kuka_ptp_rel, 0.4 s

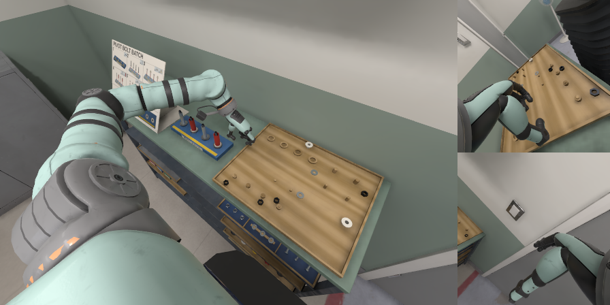R joints 104 99 -51 105 140 -117 75, 406 -351 507, 0 0 -100, 100 0 0, 81, tips 13 -10 103, 18 89 104, 3 90 105. L joints 37 77 -39 98 134 -76 -40, 431 315 112, -4 -1 -100, -19 98 0, 24, tips 13 -14 91, 14 -64 91, 5 -37 63. Torso joints 278. Base. Head 40 47. Camera 99 52 581, 45 44 -77, 64 -76 -6

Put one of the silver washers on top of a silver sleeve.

R: PTP_REL {A1 -0.07, A2 0.05, A3 -0.01, A4 0.07, A5 -0.05, A6 0.11, A7 -0.05}
L: PTP_REL {A1 8.91, A2 -12.14, A3 -6.97, A4 1.15, A5 -5.73, A6 -4.27, A7 2.83}
L: GRIP(21.5)
L: SET_index({index_x -0.3, index_y 2.2, index_z -0.6})
L: SET_middle({middle_x 0.0, middle_y 0.1, middle_z -1.1})
